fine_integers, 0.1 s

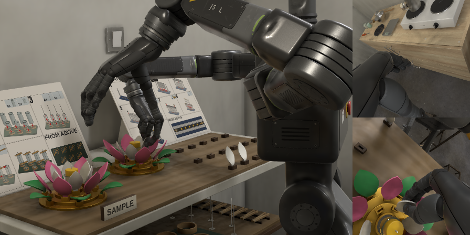R 487 -242 102, 22 -5 -97, -92 31 -23, 0, tips 16 39 124, 24 52 126, 7 52 125, -10 43 56, -22 42 51. L 243 424 316, 0 0 -100, -87 -50 0, 96, tips 15 12 123, 21 -106 124, 4 -106 125, -13 -107 122, -28 -104 102. Base. Camera -193 1332 504, 34 -92 -19, -94 -34 -3
48658,-24229,10152,-17364,24177,-2529,0,1590,3924,12394,2419,5231,12554,670,5211,12543,-1031,4319,5598,-2204,4168,5116,24313,42410,31621,-27178,15739,-5,9600,1508,1198,12309,2108,-10566,12423,400,-10620,12530,-1252,-10688,12155,-2812,-10439,10221,0,0,0

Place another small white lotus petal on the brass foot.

48643,-24176,9913,-17514,24136,-2616,0,1749,5003,12007,2260,4664,12342,606,4681,12294,-1066,4273,5554,-2135,4084,5183,24323,42418,31616,-27181,15743,-4,9600,1508,1198,12309,2108,-10566,12423,400,-10620,12529,-1252,-10689,12155,-2812,-10439,10221,3,-24,-1
